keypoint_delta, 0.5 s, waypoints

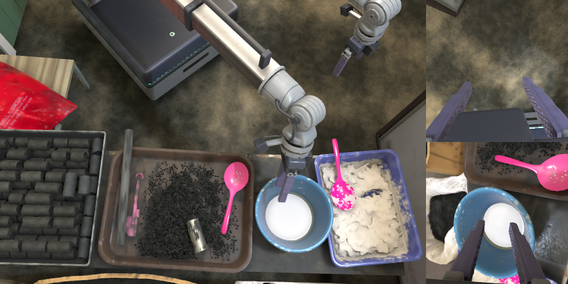R 166 926 203, -10 87 -48, -3 48 88, 38. L 385 956 578, 0 100 0, -77 0 -64, 80. Camera 1063, 0 94 33, 100 0 0

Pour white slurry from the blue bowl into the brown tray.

R578498543463495502500499494 L500500500500499500500500500
